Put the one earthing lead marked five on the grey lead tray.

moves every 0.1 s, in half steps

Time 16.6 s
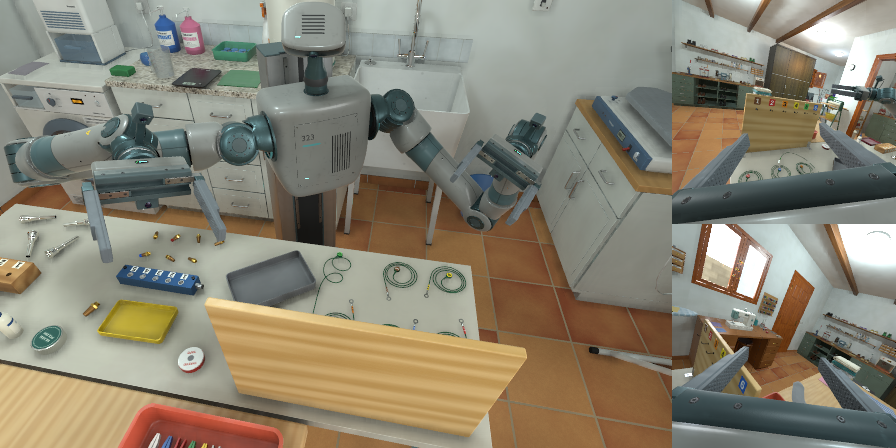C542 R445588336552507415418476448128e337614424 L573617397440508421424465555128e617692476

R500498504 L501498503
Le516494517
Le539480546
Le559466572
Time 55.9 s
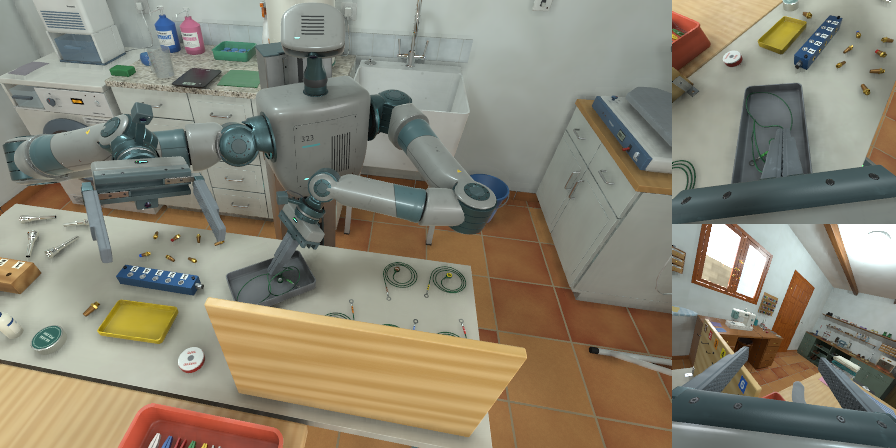C542 R445588336552507415418476448128e337613425 L459684405450581470448499585000e577638418

hold
hold
hold
L502498501500500500520
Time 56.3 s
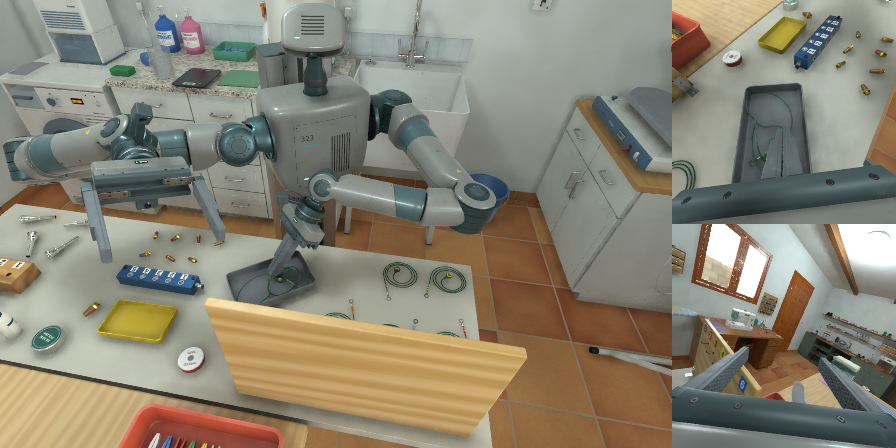C542 R445588336552507415418476448128e337613424 L459684405450581470448499585002e577638418

hold
hold
L501498503
L503494504
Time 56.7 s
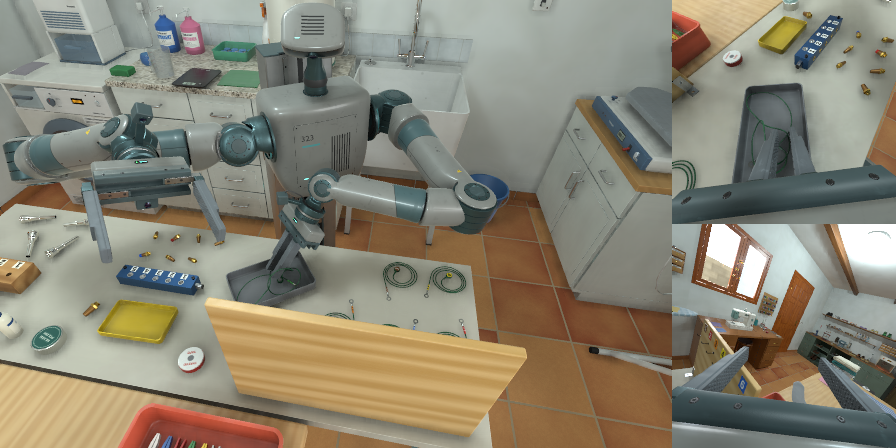C542 R445588336552507415418476448128e337613424 L459684405450581470448499585020e577638418

L509484509
L518472514
L526456518
L534444522e529458509
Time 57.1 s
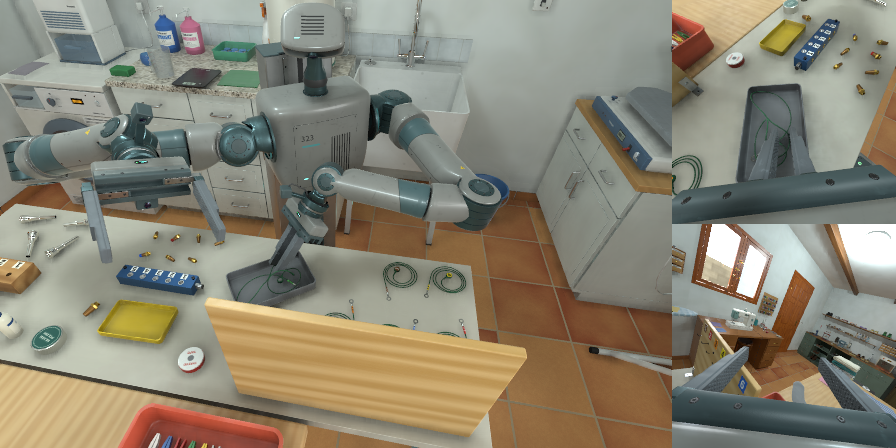C542 R445588336552507415418476448128e337613424 L462679406450581470448499585020e579636418

L537436524e533446511
L535430523500500500526
L534422522
L528412519500500500540
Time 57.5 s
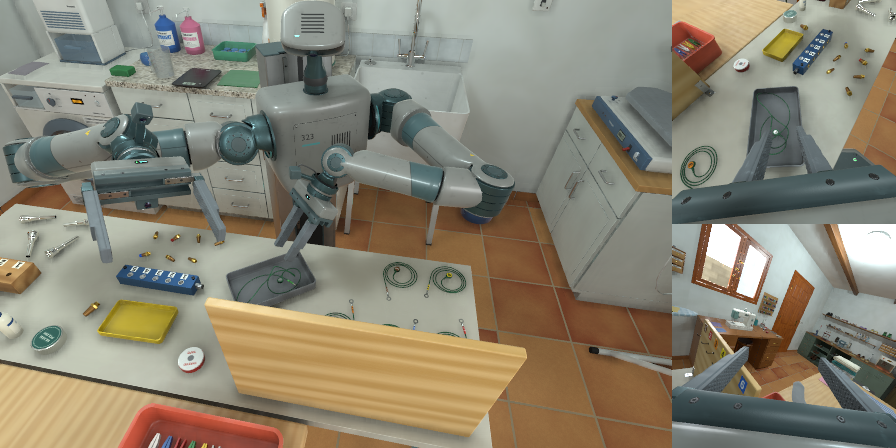C542 R445588336552507415418476448128e337614424 L467668410450581470447499585061e584627420

L525400518500500500537
L521398516500502500531
L516408513
L511430508
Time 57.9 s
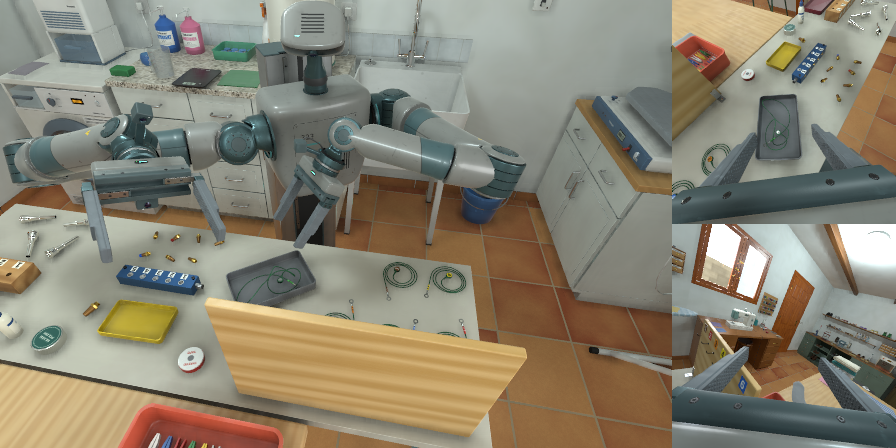C542 R445588336552507415418476448128e337614424 L471653412450581470448499585100e587616422

L508458506
hold
L501492503
hold
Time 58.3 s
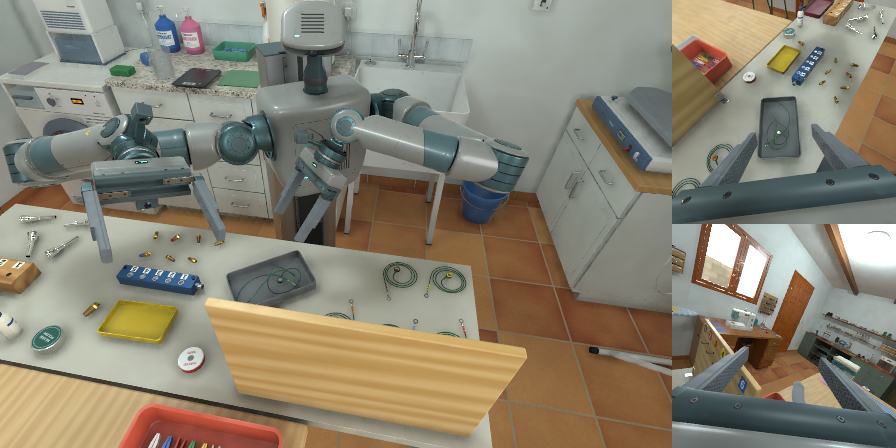C542 R445588336552507415418476448128e337614424 L471650412450581470448499585100e587612423

hold
hold
hold
hold
